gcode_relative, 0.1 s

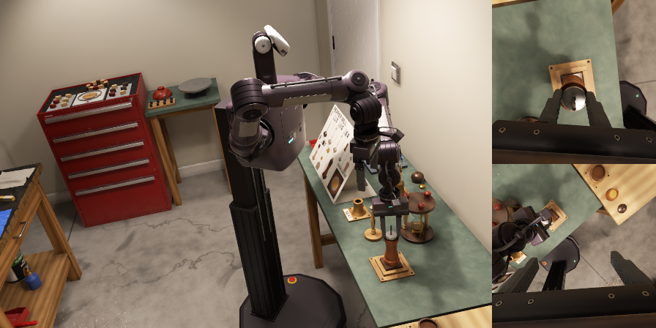R 475 -229 452, 0 0 -100, 0 -100 0, 110. L 511 -118 159, 8 -19 -98, -93 -38 0, 36. Base. Camera 831 -1342 1222, -49 71 -51, 86 48 -16

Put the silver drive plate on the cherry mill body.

T2 G91 G1 X-0.3 Y-0.1 Z-1.7 A0.0 B0.0 C0.0 S0.6
